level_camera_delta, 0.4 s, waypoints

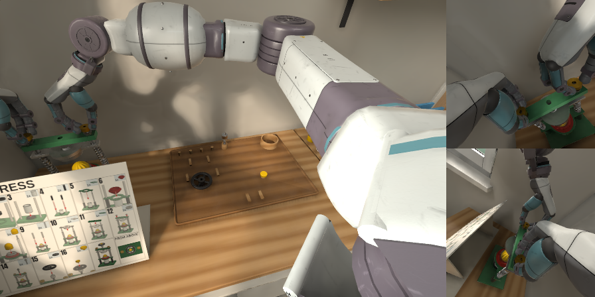R -406 337 482, 1 100 0, -98 1 -18, 19, tips 21 39 153, 33 77 154, 9 80 154. L -551 335 439, -1 100 -1, 34 -1 -94, 19, tips 22 -36 153, 34 -75 154, 10 -76 154. Base. Head -52 42. Camera 638, 0 66 75, 100 0 0

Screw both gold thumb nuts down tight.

R500500499500565501485t502520494i498490497m499488496 L500500500501565499485t501477493i498510496m499512495 B500500500
